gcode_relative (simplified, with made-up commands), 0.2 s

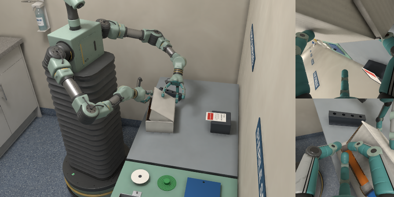R 420 124 118, 20 83 -52, 88 -38 -27, 15, tips 0 -16 147, 13 8 147, -14 8 146. L 576 160 120, 19 -77 -61, -5 62 -79, 128, tips 0 72 146, 61 -37 147, -62 -36 147. Base. Camera 1185 -1226 1191, -41 71 -58, 88 47 -4

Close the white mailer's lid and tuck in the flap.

T1 G91 G1 X0.3 Y-0.4 Z-1.8 A-0.5 B-1.2 C2.4 S22.0
T2 G91 G1 X2.4 Y1.2 Z-1.9 A0.3 B-0.9 C2.9 S126.9
T2 M100 (thumb) 0.0 -1.0 -0.1
